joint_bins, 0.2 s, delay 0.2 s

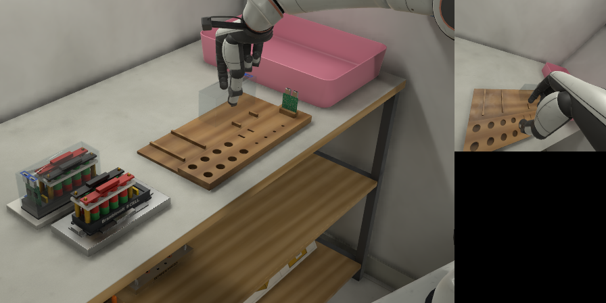R joints -9 15 95 -35 42 32, 723 70 948, 3 3 -100, 95 -30 1, 31, tips 21 29 177, 22 102 178, 9 61 106, -14 57 94, -30 55 85. Torso joints 393. Camera -342 787 1604, 70 -47 -54, -54 -84 4

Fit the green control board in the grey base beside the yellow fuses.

148 135 121 178 125 52 56 128 128 128 128 128 128 128 128 128 128 128 128 128 128 128 128
